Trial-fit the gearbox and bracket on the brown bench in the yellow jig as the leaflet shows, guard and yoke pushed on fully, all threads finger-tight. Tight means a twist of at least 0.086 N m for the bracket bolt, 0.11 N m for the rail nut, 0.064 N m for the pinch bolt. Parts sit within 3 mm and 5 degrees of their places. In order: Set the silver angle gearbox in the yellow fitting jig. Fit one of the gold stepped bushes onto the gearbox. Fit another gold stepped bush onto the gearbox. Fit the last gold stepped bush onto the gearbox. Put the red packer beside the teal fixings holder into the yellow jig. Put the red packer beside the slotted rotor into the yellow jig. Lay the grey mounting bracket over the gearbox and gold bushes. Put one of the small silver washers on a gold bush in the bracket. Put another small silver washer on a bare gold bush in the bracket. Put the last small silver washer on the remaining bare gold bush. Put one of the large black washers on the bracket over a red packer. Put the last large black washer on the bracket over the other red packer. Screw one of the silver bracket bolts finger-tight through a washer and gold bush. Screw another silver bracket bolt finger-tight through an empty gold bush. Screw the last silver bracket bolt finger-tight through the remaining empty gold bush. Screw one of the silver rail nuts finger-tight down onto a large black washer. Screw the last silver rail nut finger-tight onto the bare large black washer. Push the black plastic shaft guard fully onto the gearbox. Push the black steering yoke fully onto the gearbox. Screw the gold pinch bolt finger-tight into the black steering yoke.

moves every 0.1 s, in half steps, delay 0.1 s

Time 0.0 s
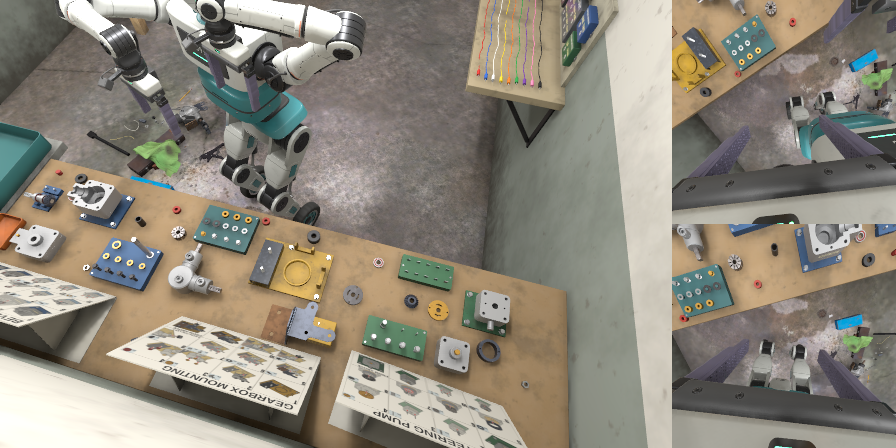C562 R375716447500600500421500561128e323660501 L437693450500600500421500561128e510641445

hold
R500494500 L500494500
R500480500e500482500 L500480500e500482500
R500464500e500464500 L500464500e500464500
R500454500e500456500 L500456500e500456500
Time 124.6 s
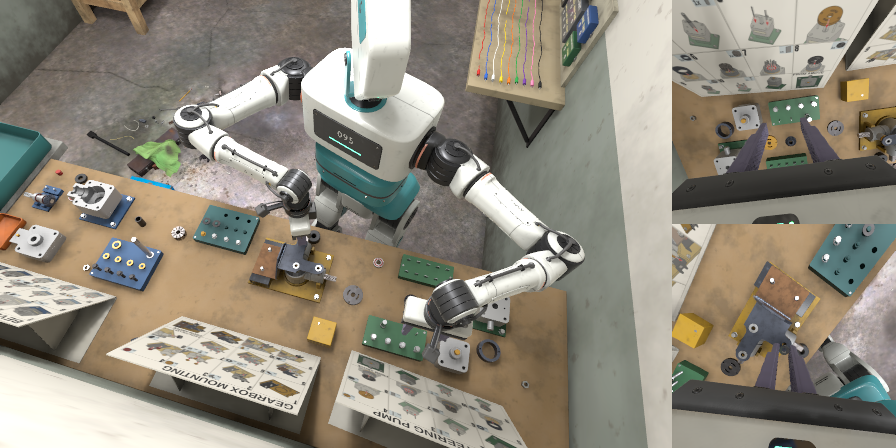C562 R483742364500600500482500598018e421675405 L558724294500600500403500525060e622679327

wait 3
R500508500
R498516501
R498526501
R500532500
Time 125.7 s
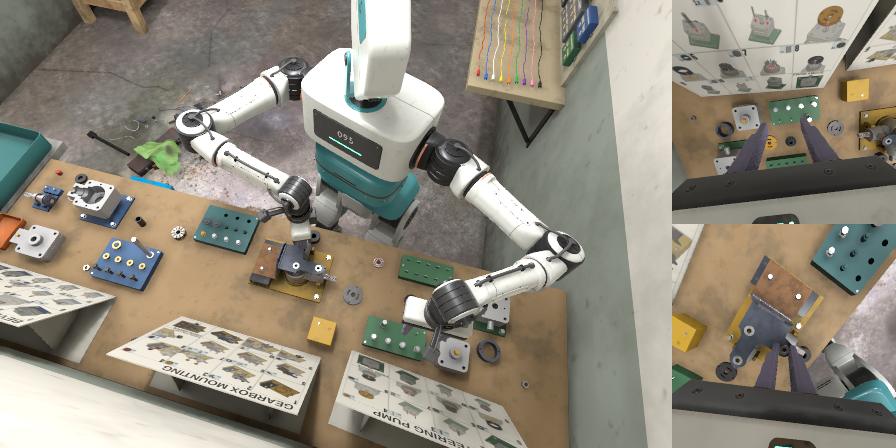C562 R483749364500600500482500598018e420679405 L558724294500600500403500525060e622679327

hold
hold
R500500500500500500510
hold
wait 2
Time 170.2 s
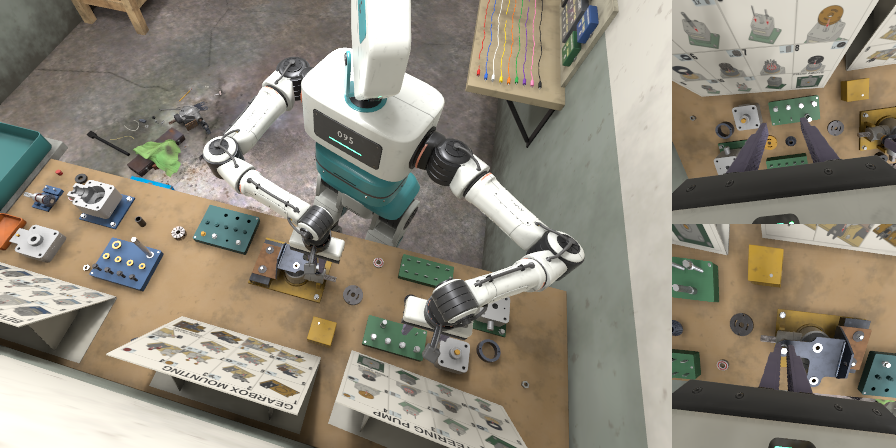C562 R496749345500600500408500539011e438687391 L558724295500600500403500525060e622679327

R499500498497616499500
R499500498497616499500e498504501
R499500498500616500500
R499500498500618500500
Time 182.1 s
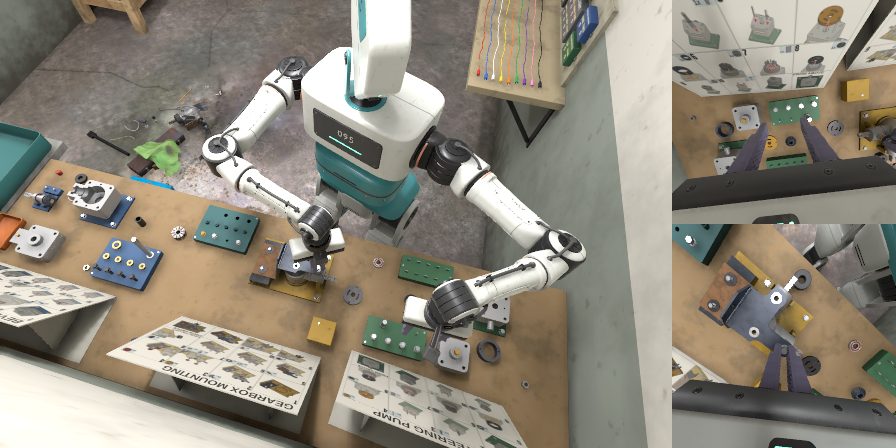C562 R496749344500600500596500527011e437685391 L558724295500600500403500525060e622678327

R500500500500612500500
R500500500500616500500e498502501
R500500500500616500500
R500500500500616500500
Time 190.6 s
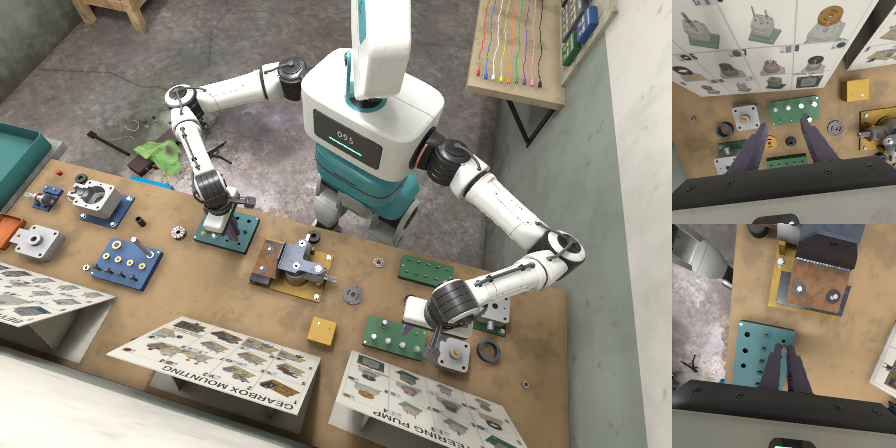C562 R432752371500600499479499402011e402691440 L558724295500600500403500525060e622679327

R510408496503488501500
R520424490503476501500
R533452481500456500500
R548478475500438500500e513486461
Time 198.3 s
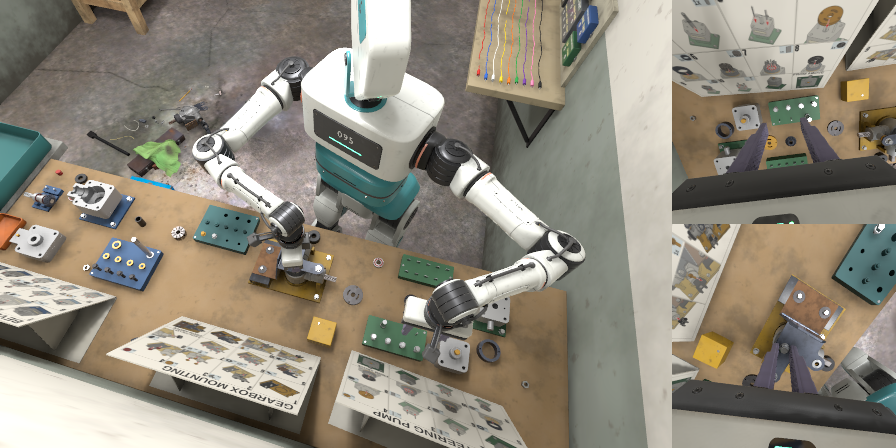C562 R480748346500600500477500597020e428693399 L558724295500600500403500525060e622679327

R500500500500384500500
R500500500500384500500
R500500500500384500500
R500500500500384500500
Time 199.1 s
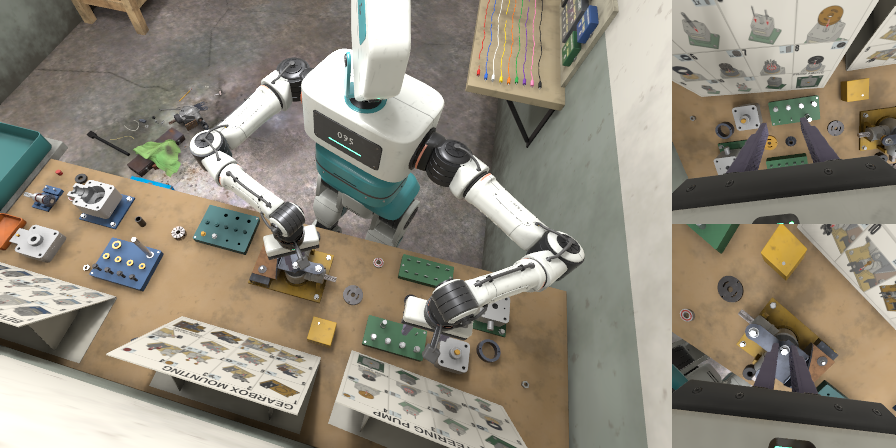C562 R480748346500600500408500461020e427689398 L558724294500600500403500525060e622679327

R500500500500384500500
R500500500500384500500e498490501
R500500500500384500500
R498500501500384500500
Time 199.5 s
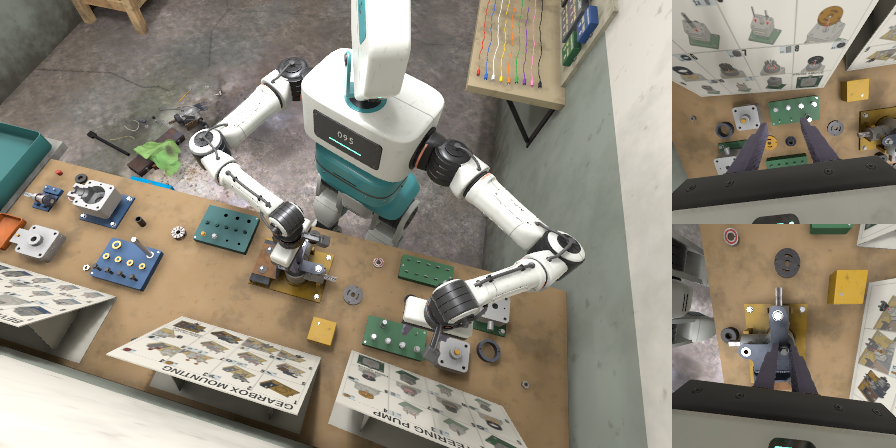C562 R480748346500600500471500404020e427688399 L558724294500600500403500525060e622679327

R500500500500384500500
R500500500500384500500
R502500499500384500500e498492501
R500500500500384500500
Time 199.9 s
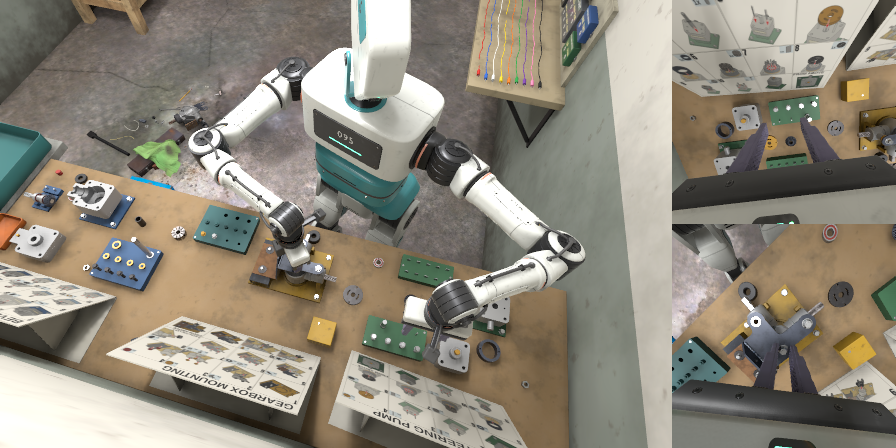C562 R480748346500600500555500416020e427688399 L558724295500600500403500525060e622679327

R500500500500384500500
R500500500500384500500
R500500500500384500500
R500500500500392500500e498494501
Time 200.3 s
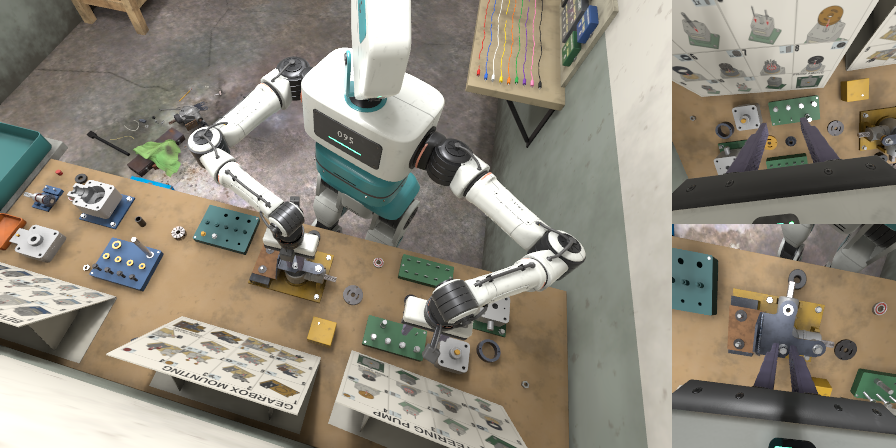C562 R480748346500600500599500488020e427687399 L558724294500600500403500525060e622679327

R500500500500432500500
hold
hold
hold
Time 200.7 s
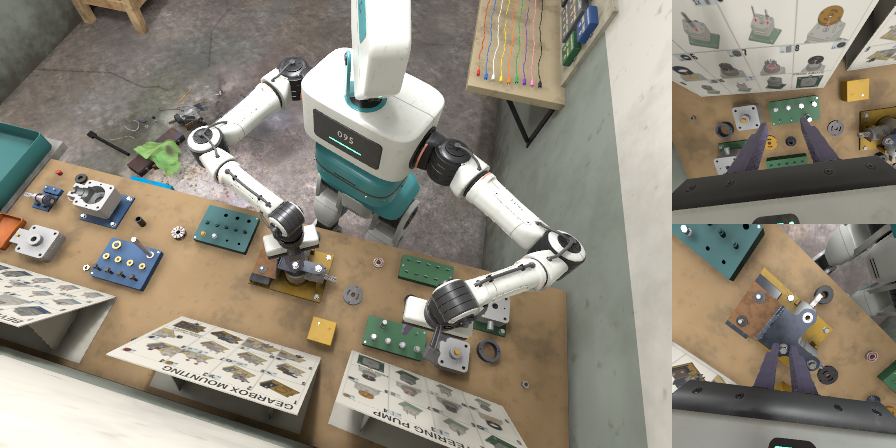C562 R480748346500600500596500529020e427686399 L558724295500600500403500525060e622679327

R500500500500500500480
hold
hold
hold
hold
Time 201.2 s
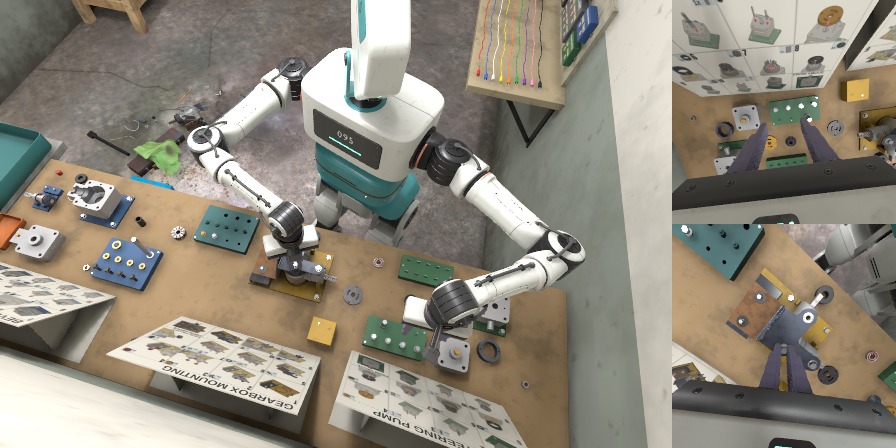C562 R480748346500600500596500529011e427686399 L558724294500600500403500525060e622679327

hold
R501500502500526500500
R501500502500574500500
R501500502500606500500
R503500501500618500500e500498500
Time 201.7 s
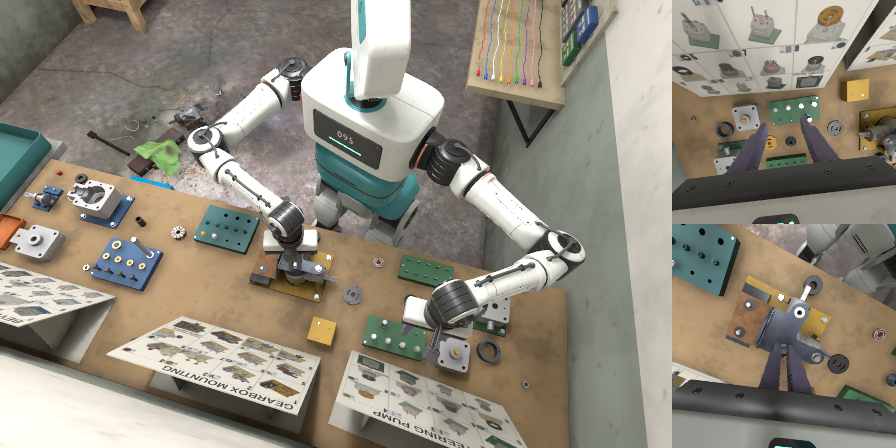C562 R480748346500600500600500493011e427686399 L558724294500600500403500525060e622679327

R503500501500620500500
R503500501500618500500
R503500501500618500500
R504500500499620498500
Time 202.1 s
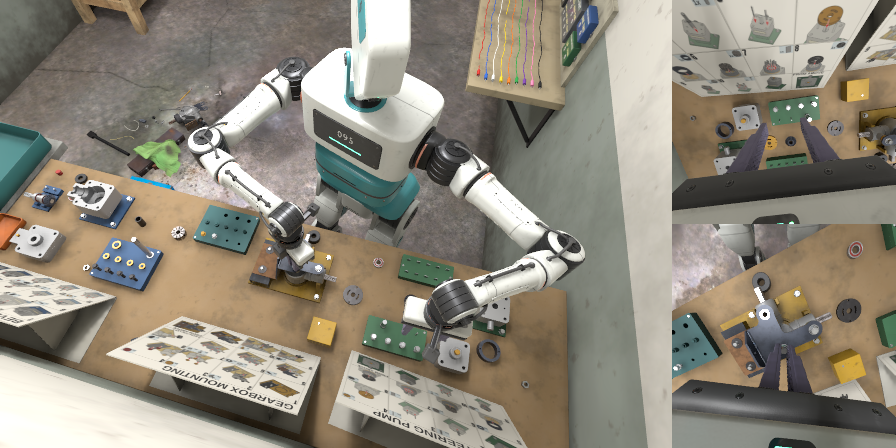C562 R479748346499600500558501419011e427687399 L558724295500600500403500525060e622679327

R504500500499620498500e500502500
R504500500500618500500
R504500500500618500500
R503500498499620498500
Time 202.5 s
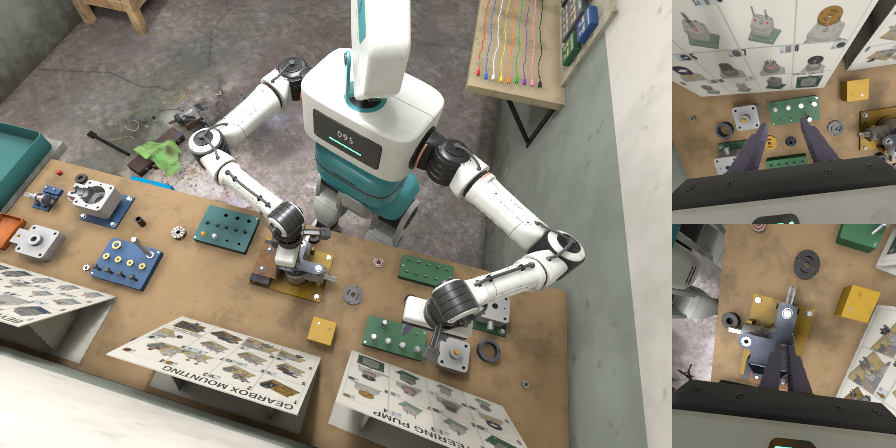C562 R479748346499600501474500404011e427688399 L558724295500600500403500525060e622679327

R503500498497620499500
R503500498497618499500e500502500
R503500498499618498500
R502500496499620498500
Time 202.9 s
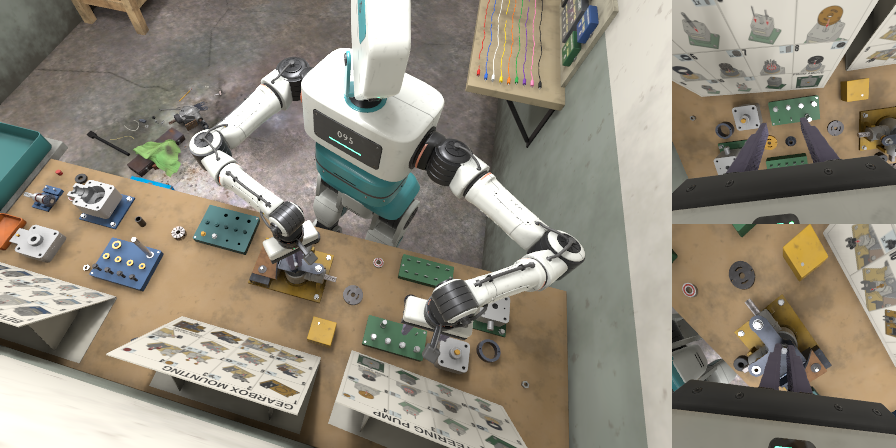C562 R480748346499600500409499459011e427689399 L558724295500600500403500525060e622679327

R502500496497620499500
R502500496497620499500e502504499
R502500496499620498500
R502500496499620498500
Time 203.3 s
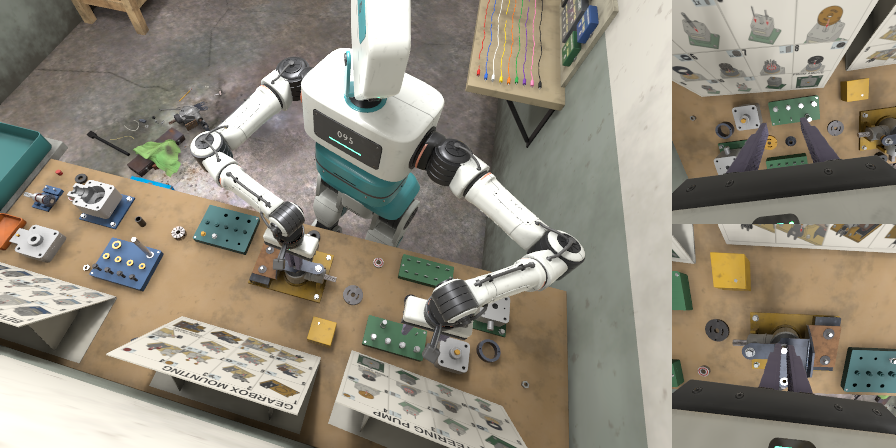C562 R480748346500600500411499545011e427691399 L558724295500600500403500525060e622679327

R501500497498618501500
R501500497498618501500e502504499
R501500497498620501500
R501500497497618499500
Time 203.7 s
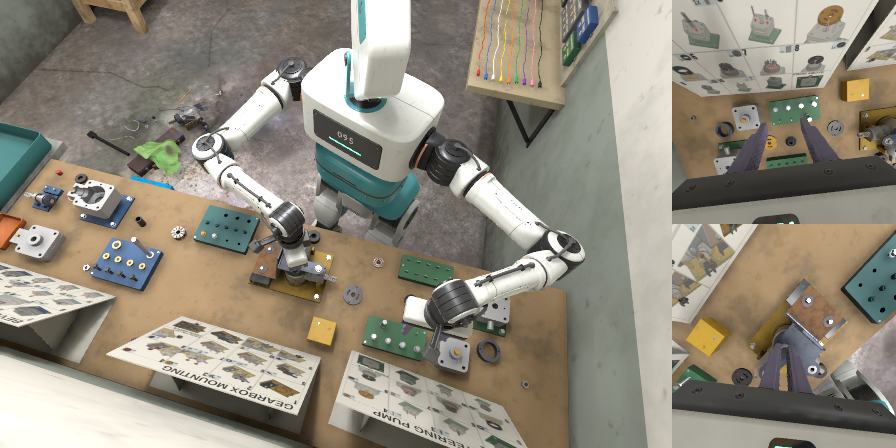C562 R480748346499600500479499598011e428692398 L558724295500600500403500525060e622679327

R499500498497592499500
R500500500500544500500
R500500500500512500500
hold
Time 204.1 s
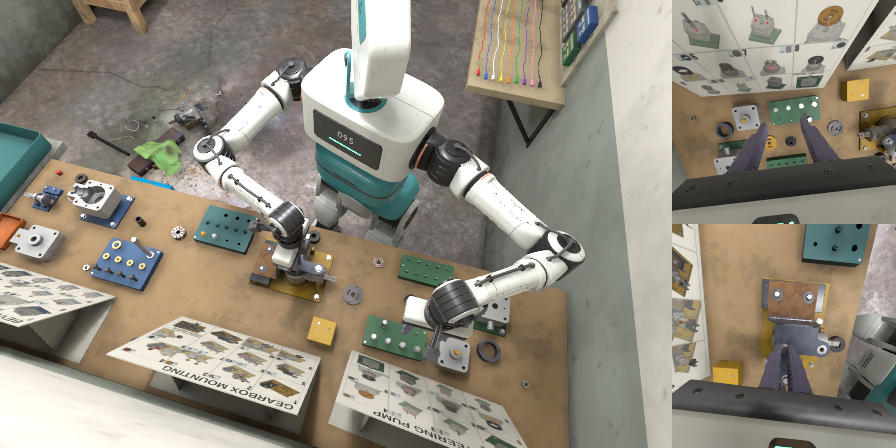C562 R480748346500600500532500595011e428694399 L558724294500600500403500525060e622679327

hold
R500500500500500500510
R500500500500500500509
hold
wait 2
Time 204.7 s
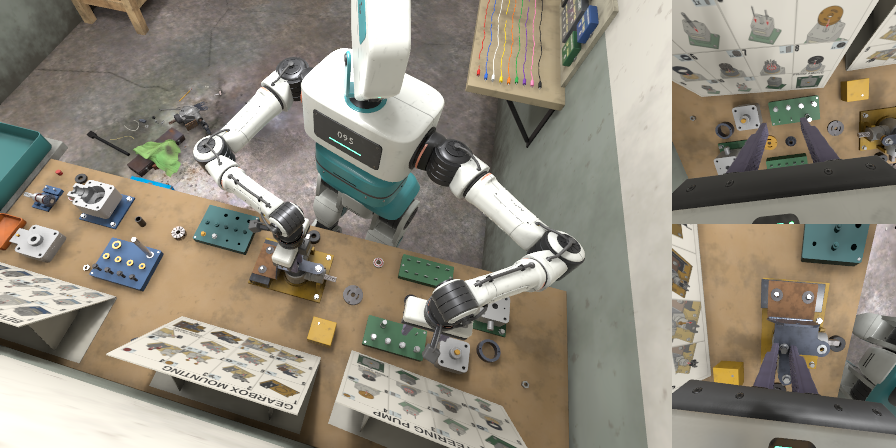C562 R480748346500600500532500595021e428694399 L558724295500600500403500525060e622679327

hold
R500500500500474500500
R500500500500426500500
R500500500500394500500e497484499
R500500500500386500500
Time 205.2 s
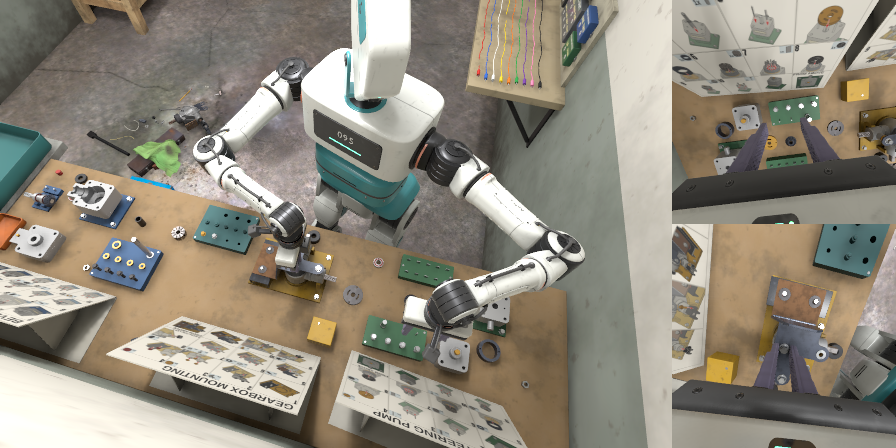C562 R480748346500600500507500600020e428694399 L558724295500600500403500525060e622679327

R499500498500384500500
R500500500502384499500
R500500500500384500500
R500500500500384500500
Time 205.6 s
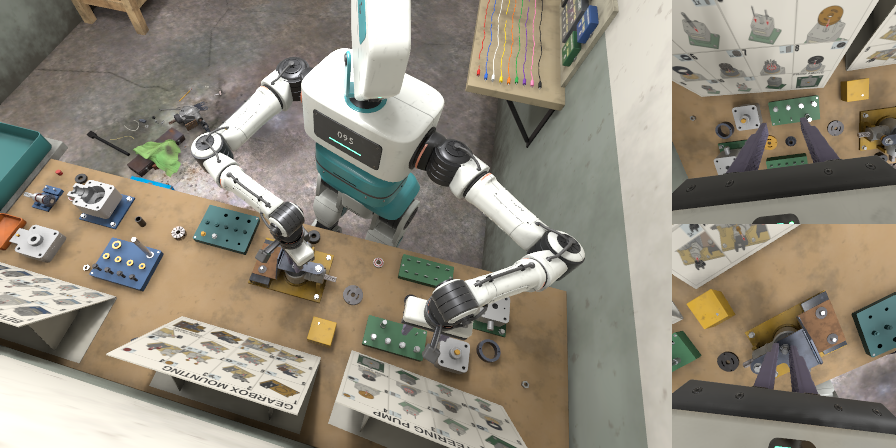C562 R480748346500600500429500570020e428692399 L558724295500600500403500525060e622679327

R500500500500384500500e498490501
R500500500500384500500
R498500501500384500500
R500502500501384502500
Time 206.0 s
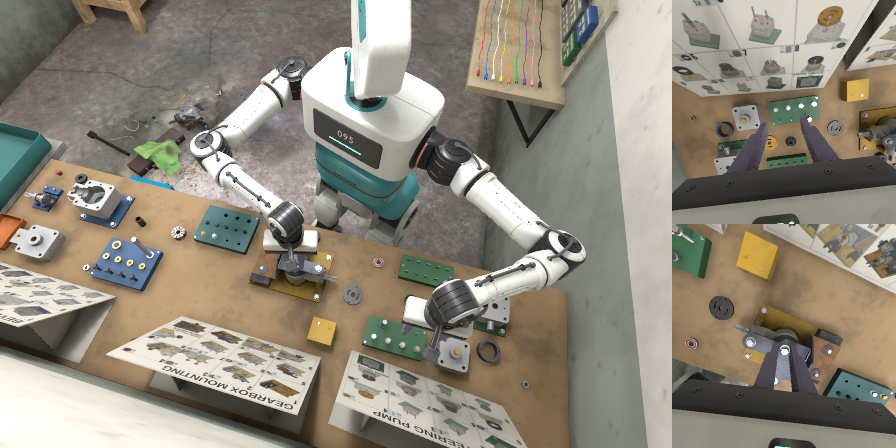C562 R480748346500600500400500490020e427690399 L558724294500600500403500525060e622678327

R500500500500384500500e501488497
R500500500500384500500
R500500500500386500500
R500500500500384500500
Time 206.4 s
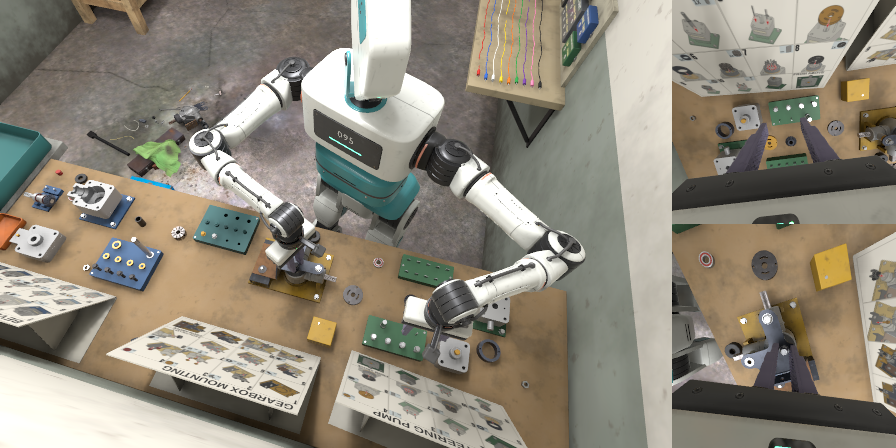C562 R480748346500600500444500417020e427689399 L558724294500600500403500525060e622679327

R500500500500384500500
R500500500500384500500e497488502
R500500500500384500500
R500498500500384500500
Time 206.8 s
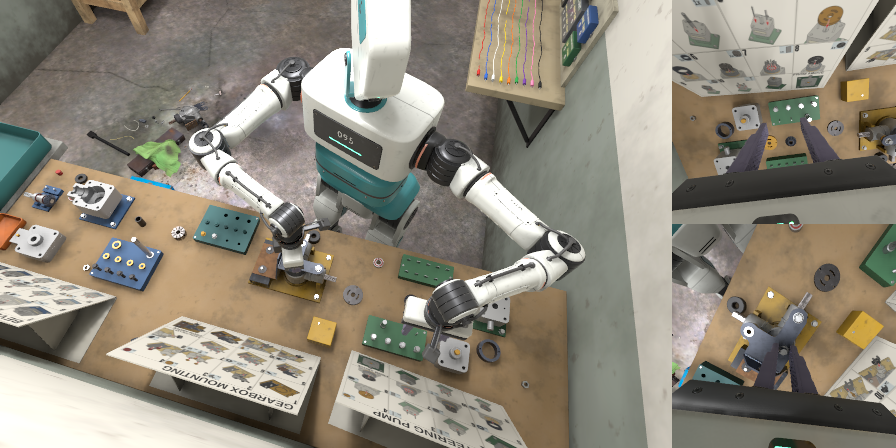C562 R480748346500600500527500404020e427687399 L558724294500600500403500525060e622679327

R500500500500384500500
R500500500500384500500
R500500500500384500500
R500500500500384500500e498494501
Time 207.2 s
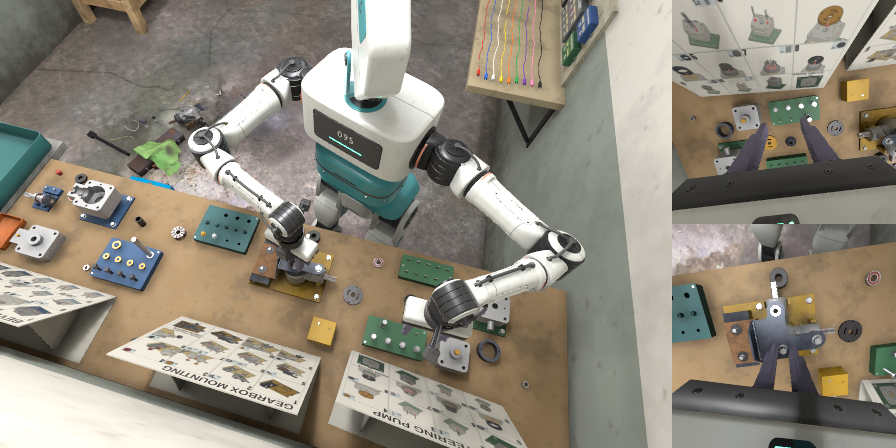C562 R480748346499600500591501459020e427687399 L558724295500600500403500525060e622679327

R500500500500410500500
R500500500500458500500
R500500500500490500500
hold
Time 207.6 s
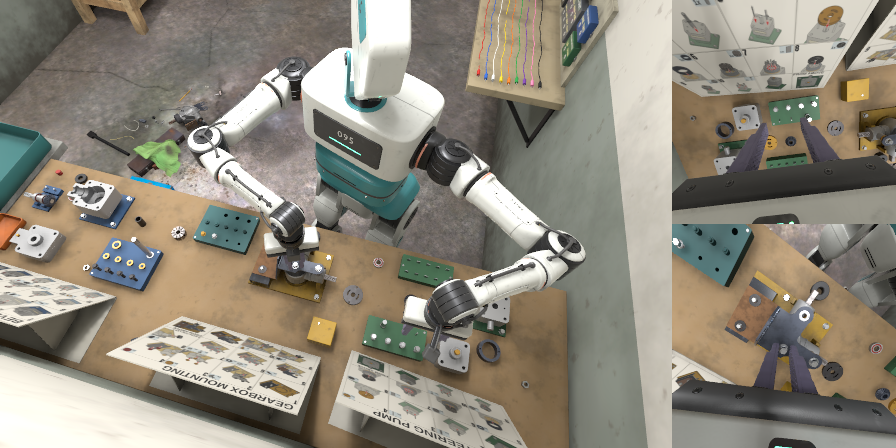C562 R480748346499600500598501520020e427686399 L558724295500600500403500525060e622679327

hold
R500500500500500500480
hold
hold
hold
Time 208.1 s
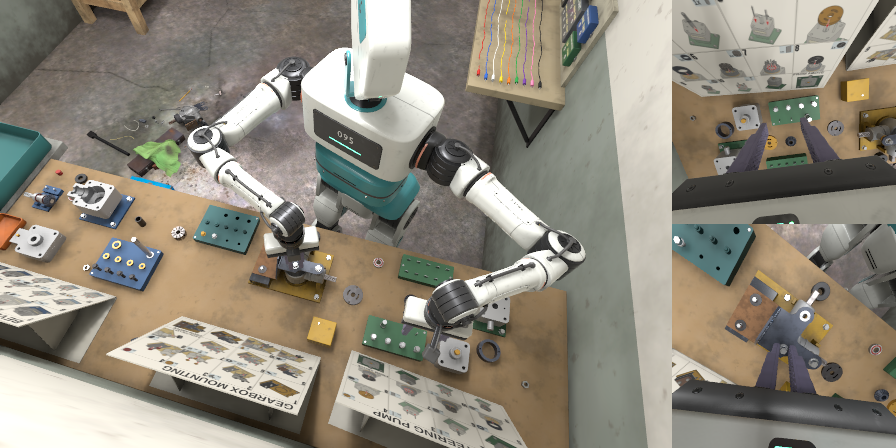C562 R480748346499600500598501520011e427686399 L558724295500600500403500525060e622679327

hold
hold
R502500499501526497500
R502500499501572497500
R502500499500606500500
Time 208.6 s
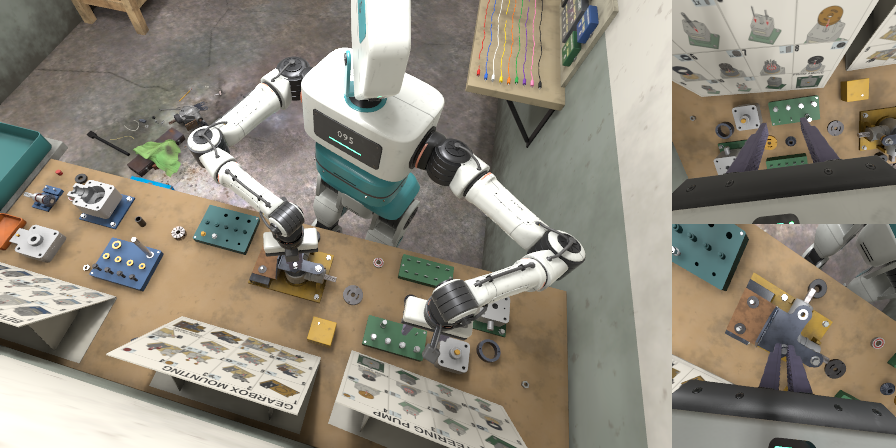C562 R480748346500600500600500505011e427686399 L558724295500600500403500525060e622679327

R502500499500616500500e500498500
R503500501500616500500
R503500501500616500500
R503500501500616500500
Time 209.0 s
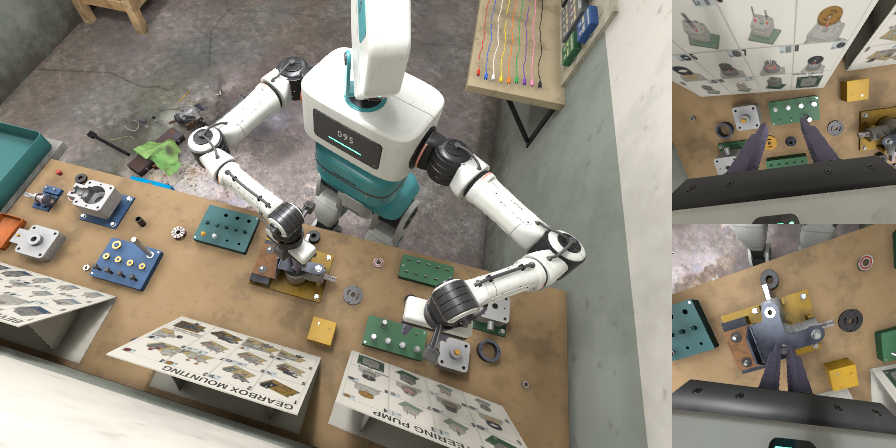C562 R480748346500600500569501428011e427687399 L558724295500600500403500525060e622679327

R502500499498616501500
R503500498498616501500e500500500
R503500498499616498500
R503500498499618498500
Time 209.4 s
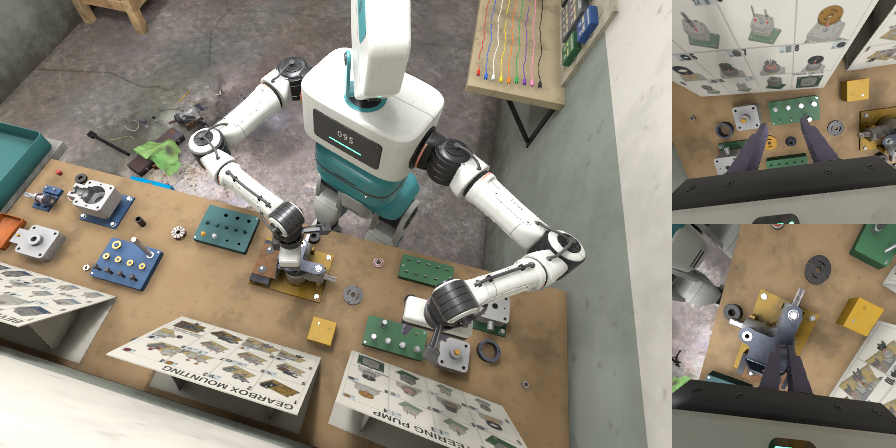C562 R479748346499600500490500401011e427688399 L558724295500600500403500525060e622679327

R503500498499618498500
R503500498499616498500e502504499
R503500498498616501500
R503500498498616501500
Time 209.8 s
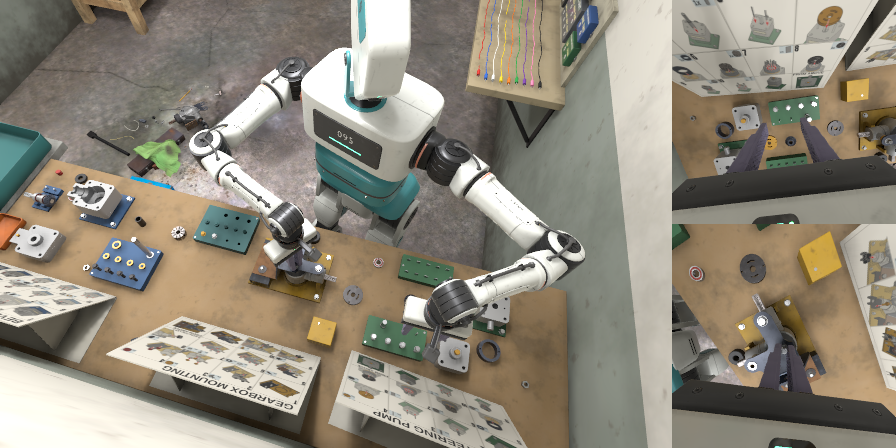C562 R480748346500600501417500444011e427689399 L558724295500600500403500525060e622679327

R503500498499616498500
R503500498499616498500e500502500
R503500498497616499500
R502500496497616499500
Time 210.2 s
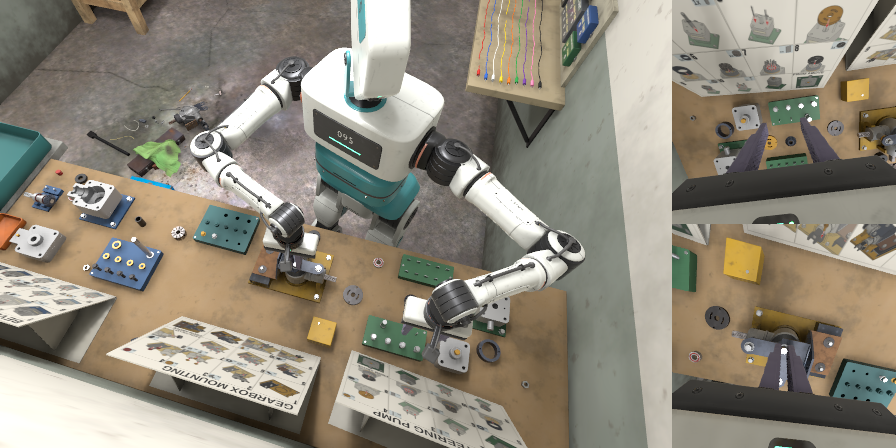C562 R480748346499600501404499528011e428690399 L558724295500600500403500525060e622679327

R501500497499618498500
R501500497499618498500
R501500497497616499500
R502500499498616501500e502502499
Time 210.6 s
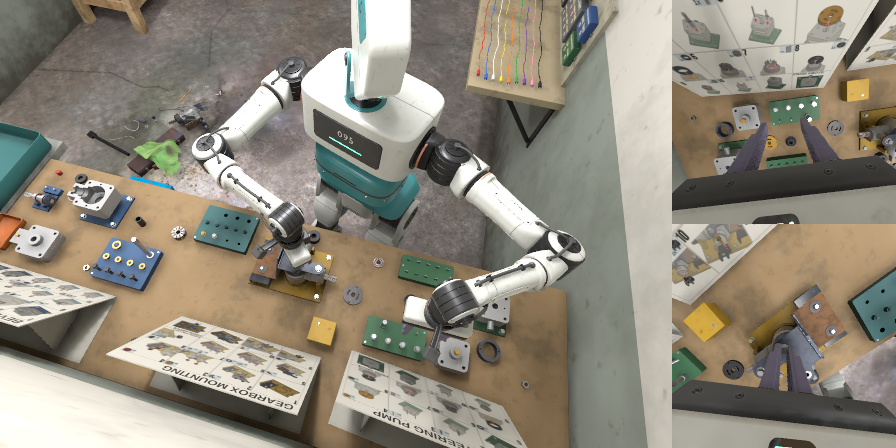C562 R480749346500600500460499592011e428692399 L558724295500600500403500525060e622679327

R502500499500616500500
R502500499499590498500
R502500499499544498500
hold
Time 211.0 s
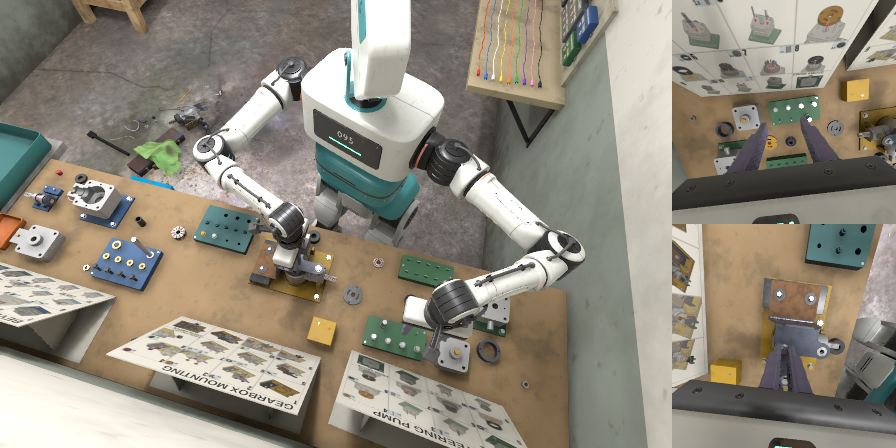C562 R480749346500600500531500595011e428694399 L558724294500600500403500525060e622679327

hold
R502500499500500500510
R502500499500500500509
hold
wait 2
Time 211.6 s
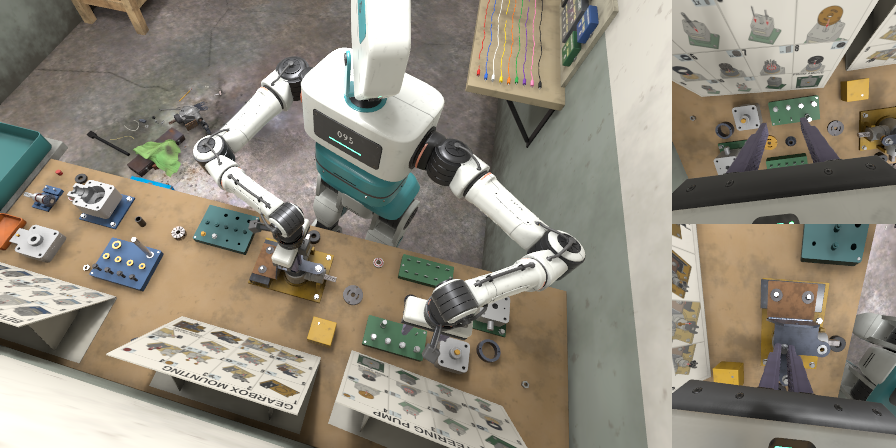C562 R480749346500600500533500595020e428694399 L558724295500600500403500525060e622679327

hold
R498500501500492500500
R498500501500450500500
R500500500500408500500
